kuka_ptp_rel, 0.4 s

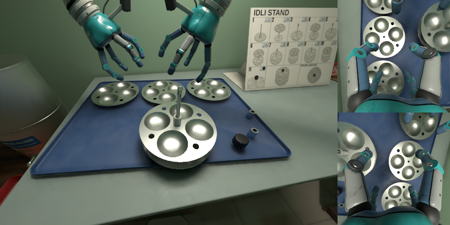R joints 67 42 -61 98 84 -71 96, 478 -75 143, 7 42 -91, 85 -50 -17, 113, tips 0 -63 124, 64 0 123, 0 63 123, -64 0 123. L joints 73 41 -70 82 -78 61 -87, 518 68 135, 0 -52 -85, -72 -59 37, 85, tips 0 50 124, 49 0 123, 0 -49 123, -49 0 123. Torso joints 489. Base. Head -6 42. Camera 160 -9 258, 74 -8 -67, -10 -99 0

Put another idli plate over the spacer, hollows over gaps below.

R: PTP_REL {A1 -3.30, A2 -4.13, A3 2.34, A4 -15.01, A5 5.78, A6 2.80, A7 -8.63}
R: GRIP(113.6)
L: PTP_REL {A1 1.66, A2 -8.80, A3 -3.65, A4 -11.81, A5 -2.97, A6 1.49, A7 -1.79}
L: GRIP(85.3)
